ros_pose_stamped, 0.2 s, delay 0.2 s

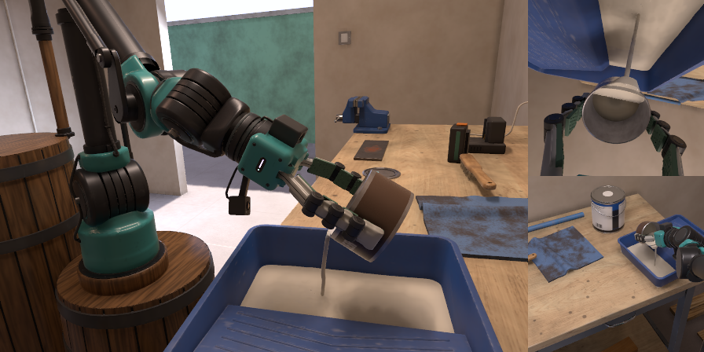R 792 -229 125, 88 0 -48, 0 100 0, 89. Camera 834 -647 306, -37 88 -30, 93 37 -6
pose: {position: {x: 0.7917, y: -0.2293, z: 0.1253}, orientation: {x: 0.002, y: 0.861, z: -0.002, w: 0.509}}
gripper: {position: 0.0890}

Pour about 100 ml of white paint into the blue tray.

pose: {position: {x: 0.7916, y: -0.2292, z: 0.1254}, orientation: {x: 0.002, y: 0.860, z: -0.001, w: 0.510}}
gripper: {position: 0.0760}
